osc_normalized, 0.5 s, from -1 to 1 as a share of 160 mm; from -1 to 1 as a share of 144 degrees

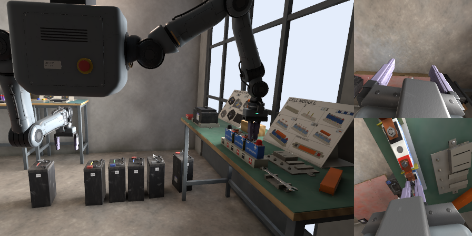R 112 -693 932, 0 0 -100, -2 -100 0, 12. L 454 259 751, 0 0 -100, 0 -100 0, 94. Base. Camera -770 -295 1175, 98 -7 -19, -6 -100 3

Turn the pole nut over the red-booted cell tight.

[0.022, 0.037, -0.007, -0.001, 0.000, -0.386, 1.00, 0.000, 0.000, 0.000, 0.000, 0.000, 0.000, -1.00, 0.000, 0.000, 0.000]
